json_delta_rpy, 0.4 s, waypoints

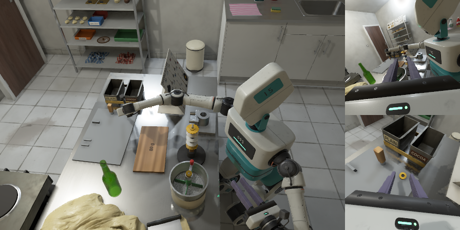R 569 -638 66, -7 -69 -72, -100 10 0, 50. L 361 229 328, -5 -100 -7, -98 6 -18, 32. Base. Camera 780 541 1210, -29 -63 -72, -89 45 -3

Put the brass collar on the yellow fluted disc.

{"right": {"position": {"x": -6.7, "y": -23.1, "z": -37.7}, "rotation": {"roll": 0.0, "pitch": 0.0, "yaw": -0.5}}, "left": {"position": {"x": 0.0, "y": 0.1, "z": 0.0}, "rotation": {"roll": 0.0, "pitch": 0.0, "yaw": 0.1}}}
